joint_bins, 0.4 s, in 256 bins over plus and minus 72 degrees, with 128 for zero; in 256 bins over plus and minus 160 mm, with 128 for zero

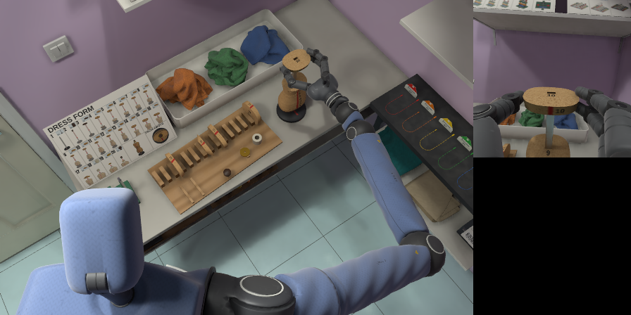R joints 38 48 -51 85 -4 16 147, 1003 -251 331, 73 68 -1, 68 -73 0, 89, tips 0 -60 177, 15 52 178, -15 51 178. Torso joints 912. Base. Camera -58 -271 1668, 44 12 -89, 16 -99 -5

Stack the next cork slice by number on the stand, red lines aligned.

127 127 128 127 128 129 127 125 128 128 128 128 128 128 128 128 128 128 128 128 128
